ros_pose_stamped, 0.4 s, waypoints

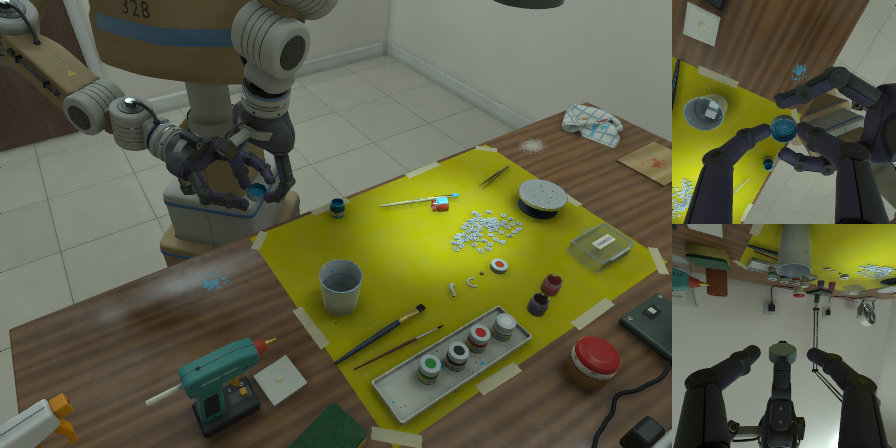R 422 284 962, 25 95 -21, -97 26 0, 51, tips 0 -34 146, 0 33 146. L 426 292 970, -5 -20 -98, -25 -94 21, 26, tips 0 21 146, 0 -21 146. Camera 923 525 1396, -71 -16 -68, -23 97 1
right_pose: {position: {x: 0.4221, y: 0.2836, z: 0.9621}, orientation: {x: -0.474, y: 0.616, z: 0.384, w: 0.498}}
right_gripper: {position: 0.0510}
right_thumb: {thumb_x: 0.0000, thumb_y: -0.0342, thumb_z: 0.1461}
right_index: {index_x: 0.0000, index_y: 0.0334, index_z: 0.1464}
left_pose: {position: {x: 0.4259, y: 0.2915, z: 0.9696}, orientation: {x: 0.986, y: -0.130, z: -0.012, w: 0.104}}
left_gripper: {position: 0.0259}
left_thumb: {thumb_x: 0.0000, thumb_y: 0.0212, thumb_z: 0.1456}
left_index: {index_x: 0.0000, index_y: -0.0214, index_z: 0.1457}

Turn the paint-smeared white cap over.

right_pose: {position: {x: 0.4219, y: 0.2831, z: 0.9622}, orientation: {x: -0.474, y: 0.616, z: 0.384, w: 0.499}}
right_gripper: {position: 0.0381}
right_thumb: {thumb_x: 0.0000, thumb_y: -0.0269, thumb_z: 0.1459}
right_index: {index_x: 0.0000, index_y: 0.0269, index_z: 0.1462}
left_pose: {position: {x: 0.4240, y: 0.2914, z: 0.9700}, orientation: {x: 0.987, y: -0.130, z: -0.013, w: 0.096}}
left_gripper: {position: 0.0114}
left_thumb: {thumb_x: 0.0000, thumb_y: 0.0066, thumb_z: 0.1406}
left_index: {index_x: 0.0000, index_y: 0.0003, index_z: 0.1378}
